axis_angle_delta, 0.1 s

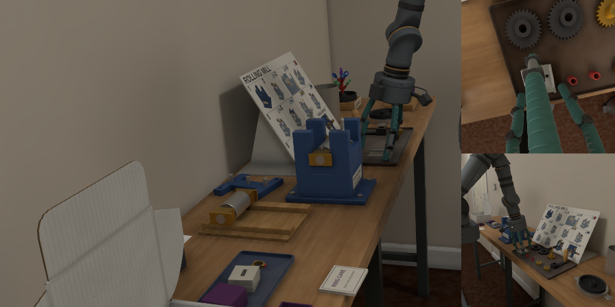R 372 -144 31, 24 0 -97, 48 -87 12, 80. Base. Camera 82 1393 511, 41 -87 -28, -91 -39 -12

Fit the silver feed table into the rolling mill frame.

position: 0.0 0.0 -0.4; rotation: 0.04 -1.00 0.03 0.1
